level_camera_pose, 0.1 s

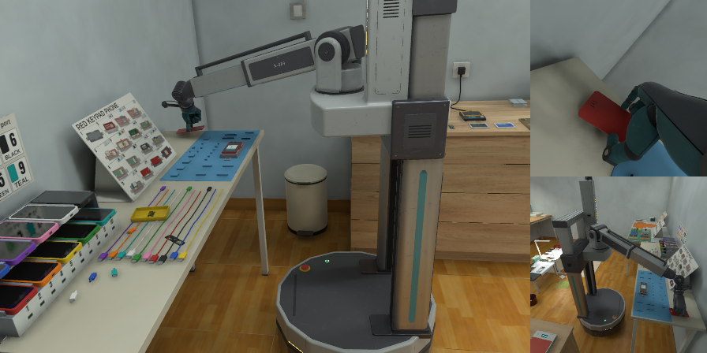R -381 597 1934, 2 100 -1, 4 1 100, 25, tips 16 16 107, 16 79 107, 7 33 70, -8 29 64, -17 31 56. Base. Camera 1405, -3 40 91, 100 7 0
R405649734502600499504501600025t500500500i500500500m500500500r500500500l500500500 B500500500

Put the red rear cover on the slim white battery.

R405645734502600499504501600009t500505499i501495499r500500498l501500501
